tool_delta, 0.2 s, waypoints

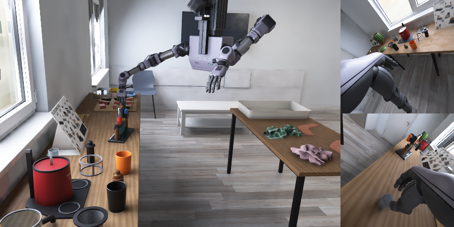R -374 654 2456, 1 100 -1, 8 -1 -100, 37, tips 15 21 124, 23 73 126, 5 73 125, -11 40 66, -27 37 59. L 261 337 1688, 0 100 0, 62 0 78, 96, tips 15 12 123, 26 -105 124, 5 -106 125, -16 -106 122, -40 -102 103. Base. Camera 743, 1 28 96, 100 -3 0

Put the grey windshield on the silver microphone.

R499500502501500500502t500498500i500502500m500502500r500500500l500501499 L501500501 B500500500
